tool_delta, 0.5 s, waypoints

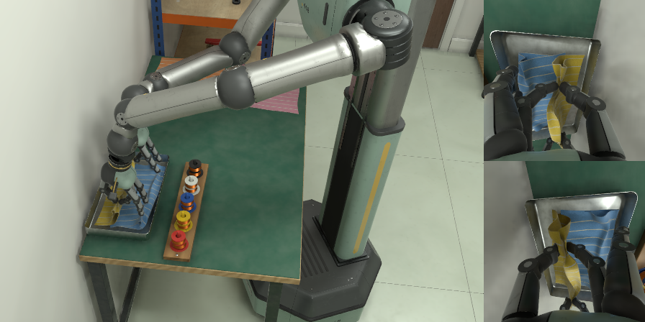R -282 1215 1196, -16 99 2, 98 16 -9, 0, tips 0 -10 146, 23 84 143, 0 8 149, -23 87 142. L -299 1211 1033, -19 98 2, -98 -19 10, 0, tips 0 1 144, 23 -77 145, 0 -17 145, -23 -79 145. Base. Camera 1294, 3 71 70, 100 -4 0

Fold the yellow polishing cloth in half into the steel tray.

R500520511490500500500t500516493i500504497m500475487r500502499 L500474511507500500500t500489494i500500500m500514495r500499500 B500500500
